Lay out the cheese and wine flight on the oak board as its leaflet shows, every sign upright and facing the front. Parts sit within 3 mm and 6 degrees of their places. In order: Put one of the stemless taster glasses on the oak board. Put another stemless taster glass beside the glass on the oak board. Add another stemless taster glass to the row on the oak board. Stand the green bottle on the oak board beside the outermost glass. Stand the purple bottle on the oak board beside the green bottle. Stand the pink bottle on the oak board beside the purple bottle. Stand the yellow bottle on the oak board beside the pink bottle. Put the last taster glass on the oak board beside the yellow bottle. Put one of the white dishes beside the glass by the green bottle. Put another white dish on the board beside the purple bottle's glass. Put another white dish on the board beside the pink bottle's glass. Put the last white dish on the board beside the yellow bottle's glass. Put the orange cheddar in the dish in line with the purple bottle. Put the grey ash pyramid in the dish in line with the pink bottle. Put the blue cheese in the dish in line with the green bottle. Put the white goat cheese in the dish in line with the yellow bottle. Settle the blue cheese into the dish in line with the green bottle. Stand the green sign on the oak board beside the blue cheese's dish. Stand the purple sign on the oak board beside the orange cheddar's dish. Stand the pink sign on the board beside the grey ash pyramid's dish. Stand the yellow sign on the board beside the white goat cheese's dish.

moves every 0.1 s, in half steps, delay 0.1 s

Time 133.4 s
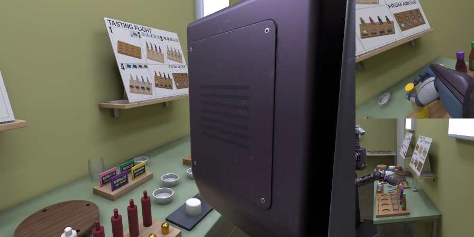C510 R516549461414550488486500599007t514525604i514553605m505538553r491536547l481535543e593550391

Rt500499500i500501500
R501498498t500497500i500503500
R516488499t500496500i500505500
R530476502t499484500i499517500m500499504r500498502l501498502
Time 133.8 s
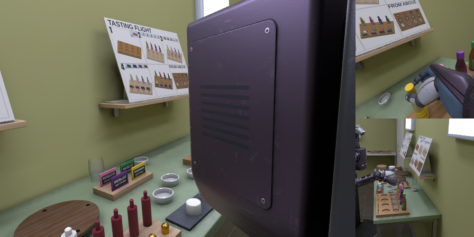C510 R516549461414550488486500599012t514523604i514555606m505538553r491536547l481535543e594550391

R525468499t499474500i499526500m500500505r500497503l500499502
R501464494500498500500t499478500i499521500m500500505r500499505l500498505
R457460483500492500500t500488500m500500505r500500504l500499503
R421458475501484498500m500499504r500500503
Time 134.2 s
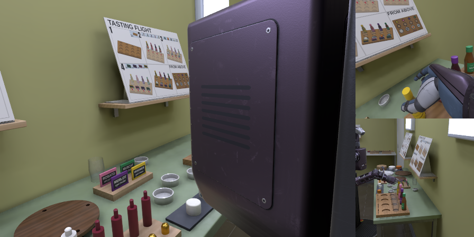C510 R519543461414550487485500599047t513499605i513580606m505537558r491534551l481533546e594547392

R395466469501480498500m500499504r500499503l501499502
R385480466501478498500r500500502
R381498464500478500500m500500501r500500502l501500501
R382510467500478500500l500500501
